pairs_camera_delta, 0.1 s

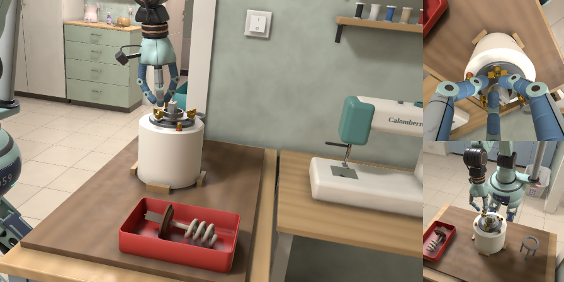R -126 -104 931, 1 89 45, -16 -44 88, 17, tips 0 -17 147, 14 8 147, -14 8 147. Base. Camera 494, 10 -93 -36

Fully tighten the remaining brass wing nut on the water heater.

position x=-5 y=+18 z=+5 rotation rx=+0.1 ry=-5.4 rz=-3.0 thumb thumb_x=+0 thumb_y=+0 thumb_z=+0 index index_x=+0 index_y=+0 index_z=+0 middle middle_x=+0 middle_y=+0 middle_z=+0 | base forward=+0 left=+0 turn_left=+0.0
